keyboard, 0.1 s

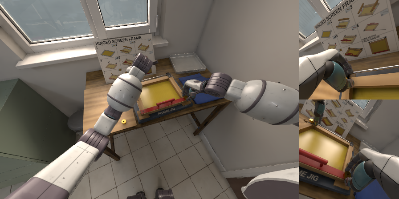R 241 562 436, -1 100 0, -20 -1 98, 13, tips 21 42 152, 36 80 155, 9 70 153. L -101 564 572, -1 100 0, 68 0 -73, 18, tips 22 -39 153, 34 -77 155, 9 -77 154. Base. Head -8 54. Camera 641, 0 80 59, 100 0 0

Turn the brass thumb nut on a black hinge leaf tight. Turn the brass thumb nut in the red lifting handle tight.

R> x13 L> a1 r1 e10 x1
